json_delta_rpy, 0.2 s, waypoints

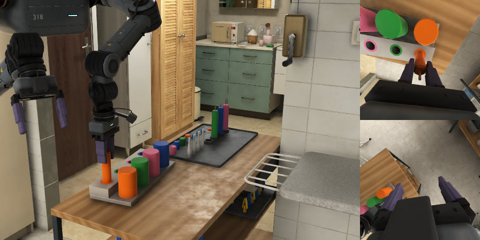R 507 -302 294, 44 -10 -89, -15 -99 3, 94. L 444 -75 128, 0 0 -100, 38 -92 0, 31. Camera 1459 -793 619, -67 69 -29, 72 70 1

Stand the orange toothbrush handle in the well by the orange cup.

{"right": {"position": {"x": -0.1, "y": -0.1, "z": 0.1}}, "left": {"grip": 0.41}}
